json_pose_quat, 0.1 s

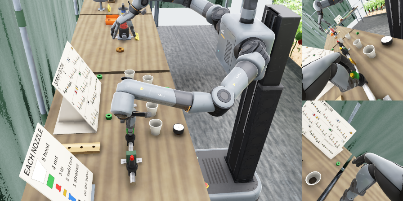R 616 -290 1086, 0 -1 -100, 100 10 -1, 96, tips 17 -13 122, 29 106 123, 6 107 125, -18 107 121. L 606 363 954, 0 0 -100, 10 100 0, 20, tips 18 -28 123, 25 -66 125, 6 -65 125, -14 -43 56. Base. Camera 622 1250 1716, -9 -81 -57, -100 9 2
{"right": {"position": [0.616, -0.290, 1.086], "rotation": [0.003, 0.671, 0.741, -0.006], "gripper": 0.096, "thumb": [0.017, -0.013, 0.122], "index": [0.029, 0.106, 0.123], "middle": [0.006, 0.107, 0.125], "ring": [-0.018, 0.107, 0.121]}, "left": {"position": [0.606, 0.363, 0.954], "rotation": [0.002, 0.048, 0.999, -0.002], "gripper": 0.020, "thumb": [0.018, -0.028, 0.123], "index": [0.025, -0.066, 0.125], "middle": [0.006, -0.065, 0.125], "ring": [-0.014, -0.043, 0.056]}, "base": [0.000, 0.000, 0.000]}

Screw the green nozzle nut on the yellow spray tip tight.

{"right": {"position": [0.615, -0.289, 1.087], "rotation": [0.004, 0.671, 0.741, -0.006]}, "left": {"position": [0.604, 0.365, 0.955], "rotation": [-0.001, 0.104, 0.995, 0.003], "gripper": 0.006, "thumb": [0.020, -0.057, 0.112], "index": [0.024, -0.050, 0.120], "middle": [0.006, -0.050, 0.118], "ring": [-0.013, -0.042, 0.057]}}
